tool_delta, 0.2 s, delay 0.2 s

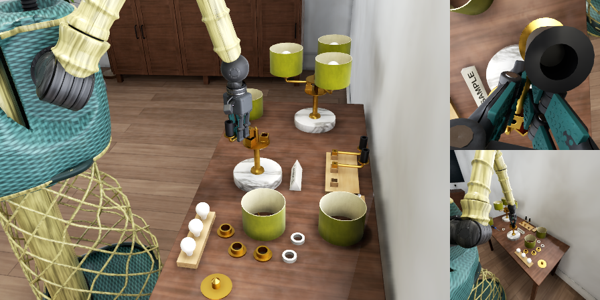R -1 707 1213, 2 100 -1, -73 2 68, 9. Base. Camera 937, -4 53 84, 100 7 0

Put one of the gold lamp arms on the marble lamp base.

R498499506500500500491 B500500500
